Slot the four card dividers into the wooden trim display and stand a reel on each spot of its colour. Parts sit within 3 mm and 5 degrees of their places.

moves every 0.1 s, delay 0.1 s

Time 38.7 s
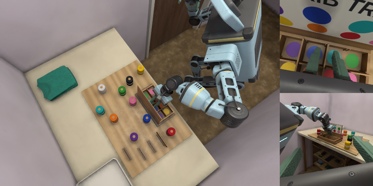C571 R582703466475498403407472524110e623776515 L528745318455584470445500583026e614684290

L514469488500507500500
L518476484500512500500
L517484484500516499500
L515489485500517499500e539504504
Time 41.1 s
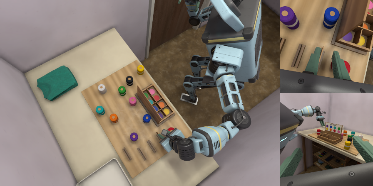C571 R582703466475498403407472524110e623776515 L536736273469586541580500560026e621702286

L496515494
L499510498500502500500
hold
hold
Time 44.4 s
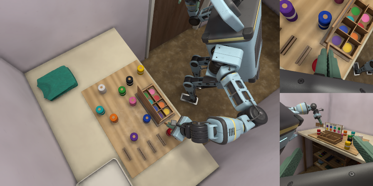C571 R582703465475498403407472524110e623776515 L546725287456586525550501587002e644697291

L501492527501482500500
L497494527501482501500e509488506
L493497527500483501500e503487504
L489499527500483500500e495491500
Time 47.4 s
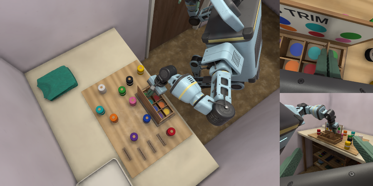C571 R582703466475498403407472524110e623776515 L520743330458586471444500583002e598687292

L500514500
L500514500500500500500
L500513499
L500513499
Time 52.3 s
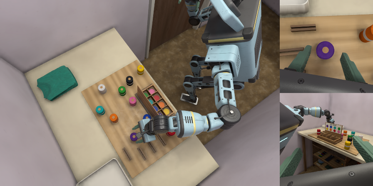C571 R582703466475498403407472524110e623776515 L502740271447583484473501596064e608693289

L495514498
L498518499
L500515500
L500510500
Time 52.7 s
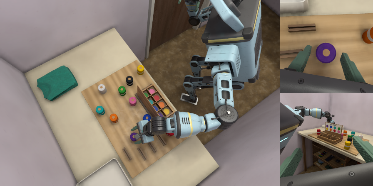C571 R582703466475498403407472524110e623776515 L500746270447583484473501596064e606694289

hold
L500501500
hold
hold
L500500500500500500460
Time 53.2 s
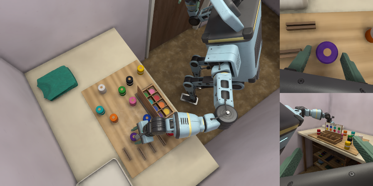C571 R582703466475498403407472524110e623776515 L500748270447583484473501596064e606694289

L500500500500500500460
L500500500500500500460
L500500500500500500460
L500500500500500500490
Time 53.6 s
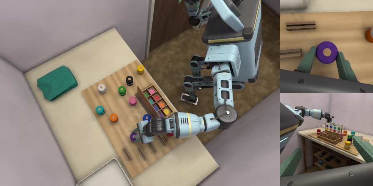C571 R582703466475498403407472524110e623776515 L500748270447583484473501596045e606694289

L500500500500500500490
L500497500500500500490
L500490500
L504480499500499500500
L511468498500498500500
L520462497500494500500e518490499
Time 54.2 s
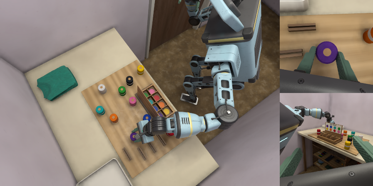C571 R582703465475498403407472524110e623776515 L501741270447583484472501596045e608691289

L528463497500488500500e524484501
L534468499500484500500e528479503
L536472502500483500500
L537475504500482500500
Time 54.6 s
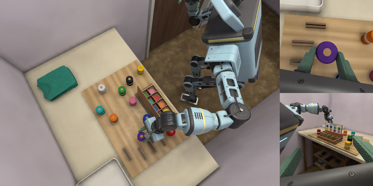C571 R582703466475498403407472524110e623776514 L514726270451583474454501589045e620683290

L539479507500481500500
L539481512500481500500
L539483516501482499500
L538486520501482499500e522486510
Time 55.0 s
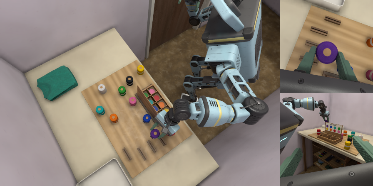C571 R582703466475498403407472524110e623776514 L531716274460583461431501572045e632673295

L536490525501482500500e517500503
L530495530501482500500e505511496
L521501535500481499500e492505496
L507510538500481499500e476492500
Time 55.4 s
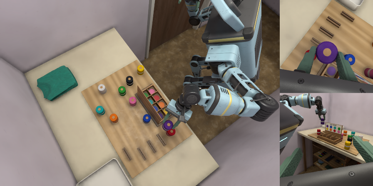C571 R582703465475498403407472524110e623776515 L546713286472583452414500550045e635674295

L492518538501482500500e461485503
L484524531501486500500e455491502
L483526522501490500500e460500500
L487522513501494500500
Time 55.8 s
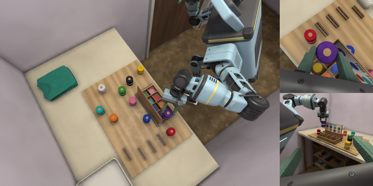C571 R582703466475498403407472524110e623776515 L542721301485583447404501528045e618671296

L494515506
L498509502
hold
hold
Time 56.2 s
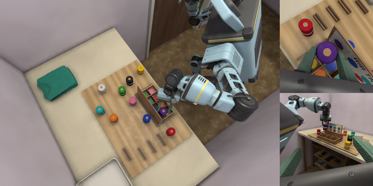C571 R582703466475498403407472524110e623776515 L540727303487584447403501525045e614672295

hold
L499505500
L498511500
L498520499
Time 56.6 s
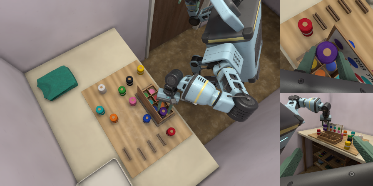C571 R582703466475498403407472524110e623776515 L540728303487584447403501525045e614672295

L498526499
L499527500
L500524500
L500519500
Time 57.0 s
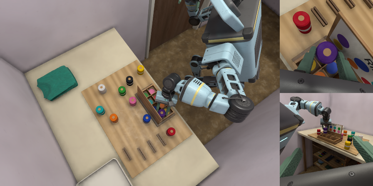C571 R582703466475498403407472524110e623776515 L539739303487584447403501525045e611675294

L500515500
L501511500
L500507500
L500504500
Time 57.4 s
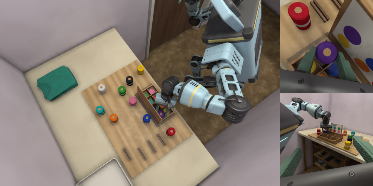C571 R582703466475498403407472524110e623776515 L539745303487584447403501525045e610676294

hold
hold
L500501500500500500510
L500501500500500500508
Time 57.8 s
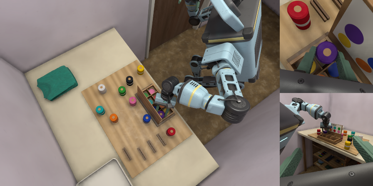C571 R582703466475498403407472524110e623776515 L539746303487583446403501525045e609676294

hold
hold
L500497500
L500491500
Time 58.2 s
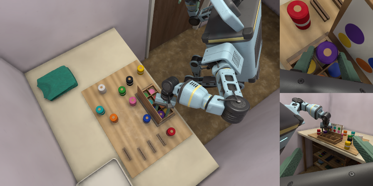C571 R582703466475498403407472524110e623776515 L539746303487583446403501525053e609676294

L500481502
L499469505
L496464514500502500500
L491467528501505499500e485505500
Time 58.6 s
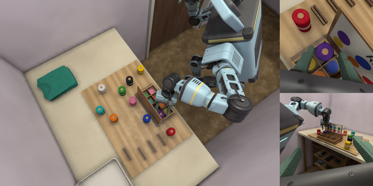C571 R582703465475498403407472524110e623776515 L538733306486583447403500526053e611673295

L487474539502509499500e477501504
L484480544502513499500e476492509
L484485548502516499500e473494510
L483490549503518499500e471497511
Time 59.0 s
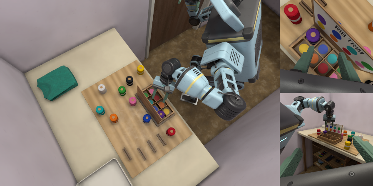C571 R582703466475498403407472524110e623776515 L532724324478585452410501543053e600672297

L482495549503518498500
L481498550503518498500
L481502550503517499500
L481505550503517499500e474486524
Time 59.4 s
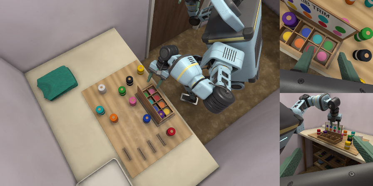C571 R582703466475498403407472524110e623776514 L523722346469588463424501565053e587667305

L482509549502518498500e474489525
L482514548502518498500
L482518547503518498500
L484521544502517498500
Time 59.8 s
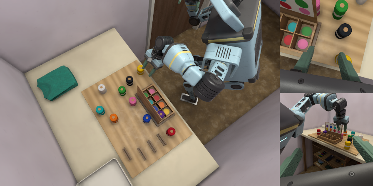C571 R582703466475498403407472524110e623776515 L515728367464590474444501583053e576662317

L486524535502513498500
L490525525502508499500
L494522514501504500500
L498515506
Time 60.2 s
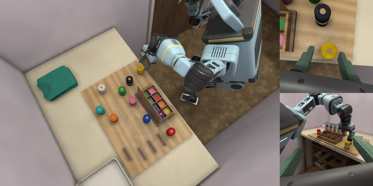C571 R582703466475498403407472524110e623776515 L511738378463591481455501589053e567662326

L499509502500501500500
hold
hold
hold
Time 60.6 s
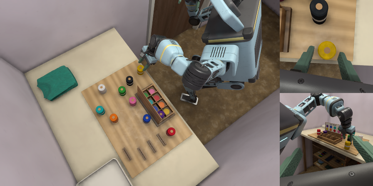C571 R582703466475498403407472524110e623776515 L511740379463591481456501590053e566662326

L498504500500500500512
L496509500
L496514500
L498517500
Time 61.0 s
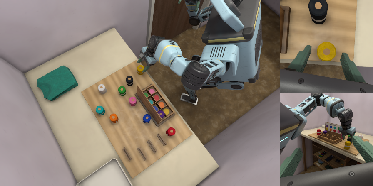C571 R582703466475498403407472524110e623776515 L509744379463591481456501590065e565663327

L500515500501500500500
L500509500
L500504500
hold
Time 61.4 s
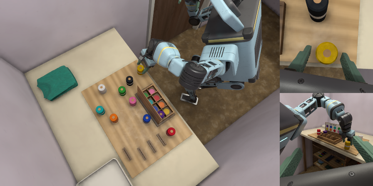C571 R582703466475498403407472524110e623776515 L509748379463591482456500590065e563665328

hold
L500500500500500500460
L500500500500500500460
L500500500500500500460
L500500500500500500460
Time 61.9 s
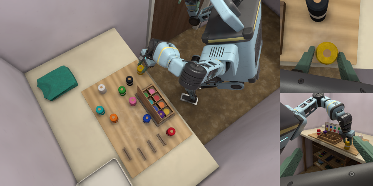C571 R582703466475498403407472524110e623776515 L509748379463591482456500590045e563665328

L500500500500500500490
L500500500500500500490
L500499500500500500490
L500495500
L501488499
L504477495
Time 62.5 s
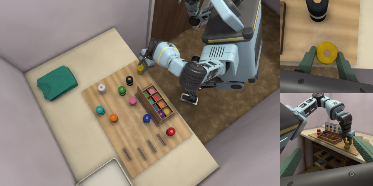C571 R582703466475498403407472524110e623776515 L509747379463591482456500590044e564664327

L507468489500498501500
L513467478500493500500
L518470468499489500500
L522473462499486500500
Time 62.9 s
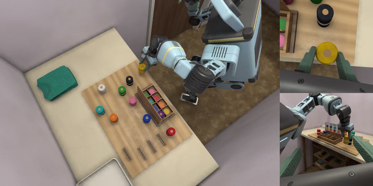C571 R582703466475498403407472524110e623776515 L514734372463591479450500587044e574662318

L524477460500484500500e526511470
L524480459500483499500e524516470
L524482457499483499500
L525483457499483500500
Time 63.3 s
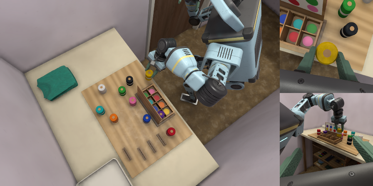C571 R582703466475498403407472524110e623776515 L524724354469591472431500573044e586669305

L526485457499483500500
L525487458499483499500e526517480
L523489460499484499500e535498488
L524493458499484500500e548480496
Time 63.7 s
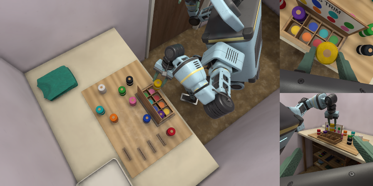C571 R582703465475498403407472524110e623776515 L535717337478591465416500554044e599676296

L526498456499483500500e554476500
L526505457500484500500e547488499
L522513461500486500500e537499497
L517519470500490500500
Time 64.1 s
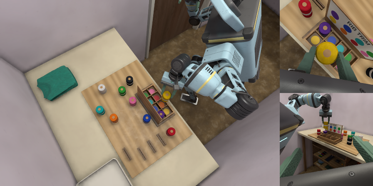C571 R582703466475498403407471524110e623776515 L546718318486591460405500533044e619670296

L512521481499494500500
L506517490499497500500
L502512496
L500506499
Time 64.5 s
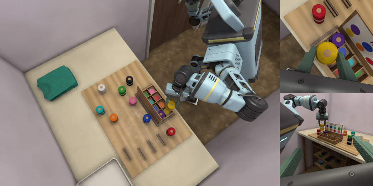C571 R582703466475498403407472524110e623776515 L551726311490590459403500525044e624671295

hold
hold
L499506500
L498512499
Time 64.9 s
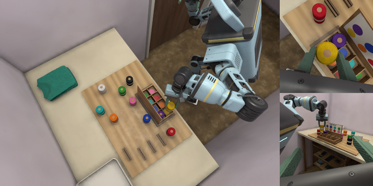C571 R582703466475498403407472524110e623776515 L551727311490590459403500525044e624671295

L498520499
L499526499501500500500
L500527500
L500524500500500500500
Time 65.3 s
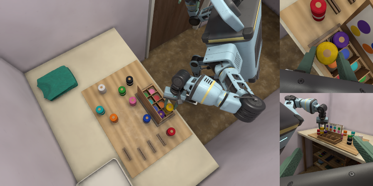C571 R582703466475498403407472524110e623776515 L550737310490591459403500525044e622673294

L500520500
L500515500
L500510500
L500507500
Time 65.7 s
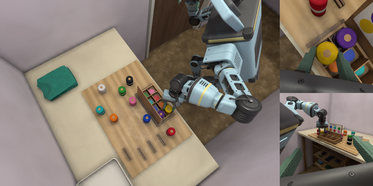C571 R582703466475498403407472524110e623776515 L550745310490591459403501525044e619674294

L500504501
hold
hold
L500500500500500500500
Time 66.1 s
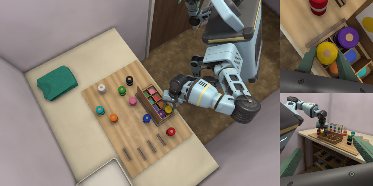C571 R582703466475498403407472524110e623776515 L550746310490590459403500524044e619674294

hold
hold
hold
L500500500500500500520
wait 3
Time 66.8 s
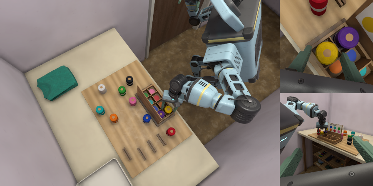C571 R582703466475498403407472524110e623776515 L550746310490590459403500524064e619674294

hold
L500496500
L500489500501500500500
L499476500
L498464499
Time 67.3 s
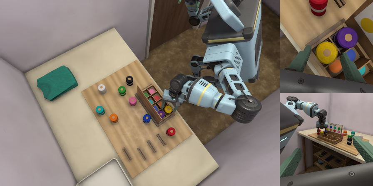C571 R582703466475498403407472524110e623776515 L550743310490591459403500525064e621673294

L495459498500495500500
L492460496499490500500
L490466495499486499500e483494504
L489472495499483500500e481488508
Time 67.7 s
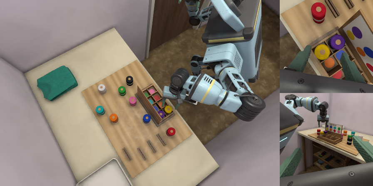C571 R582703466475498403407472524110e623776515 L548725309494590458401500515064e618670296

L488476494499482500500e482478514
L487477493498482500500e481478516
L484480492499482500500e478483515
L481484491499482500500e478480520
